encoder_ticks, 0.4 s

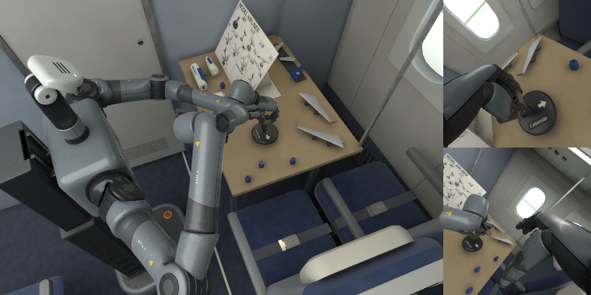R joints 48 95 -10 127 -96 71 -136, 476 -171 1216, 30 7 -95, 94 17 30, 96, tips 17 -13 122, 29 106 123, 6 107 125, -18 107 121. L joints 60 21 -52 82 31 -77 52, 681 -32 960, 1 0 -100, -99 16 -1, 23, tips 15 -28 123, 25 -67 125, 6 -68 125, -13 -41 58. Torso joints 651. Base. Camera 210 -648 1939, 21 51 -84, 88 -47 -6
2594,3126,1937,3490,951,2854,498,96,17,-13,122,29,106,123,6,107,125,-18,107,121,2728,2287,1455,2977,2397,1175,2645,23,15,-28,123,25,-67,125,6,-68,125,-13,-41,58,651,0,0,2048

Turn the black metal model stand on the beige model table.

2589,3132,1943,3493,954,2852,500,96,17,-13,122,29,106,124,6,107,125,-18,107,121,2728,2290,1458,2989,2396,1164,2646,8,26,-79,91,22,-35,111,6,-39,109,-13,-42,57,652,0,0,2048
